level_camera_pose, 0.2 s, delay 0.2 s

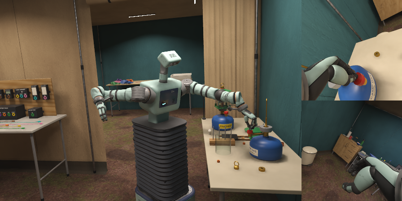R -286 336 1310, 27 93 -24, 1 -25 -97, 29, tips 12 18 104, 17 60 105, 4 60 105. L 565 459 1335, 0 100 0, -68 1 73, 0, tips 11 -40 102, 17 -40 105, 2 -40 104. Base. Camera 638, -1 18 98, 100 7 0
R428584577527593476501475403029t500500500i500500500m500500500 L641615584500600500432501573000t500500500i500500500m500500500 B500500500

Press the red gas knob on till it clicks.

R429584577527593476501475403030 L641619584500600500432500574000t507470480i498523486m502511494
